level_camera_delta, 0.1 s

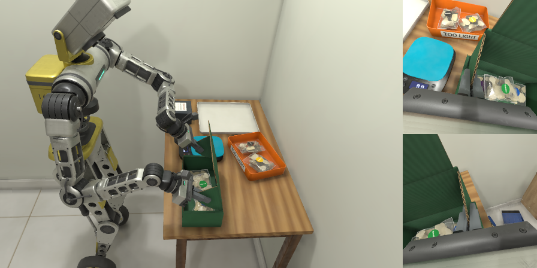R 75 822 656, 87 49 -2, -4 3 -100, 2. L 51 826 915, 67 74 8, 14 -2 -99, 2. Base. Camera 971, 4 63 77, 100 -7 0

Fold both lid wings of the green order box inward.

R492511499500499483498 L492510499501501483498
